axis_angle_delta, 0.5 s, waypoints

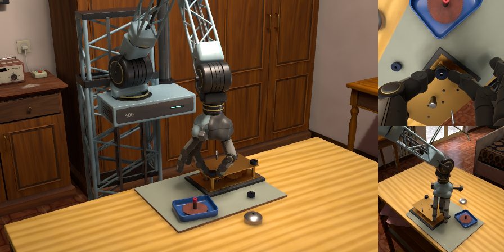R 702 6 87, 0 0 -100, -79 -61 0, 22, tips 0 -23 176, 30 95 176, 0 22 178, -30 96 176. Camera 1799 -636 699, -83 43 -35, 46 89 -1

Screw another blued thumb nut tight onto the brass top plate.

position: 0.0 -0.2 0.1; rotation: 0.00 0.00 1.00 53.6; gripper: 2.8; thumb: 0.0 -0.3 0.0; index: 0.0 1.4 -0.8; middle: 0.0 0.3 0.0; ring: 0.0 1.4 -0.9
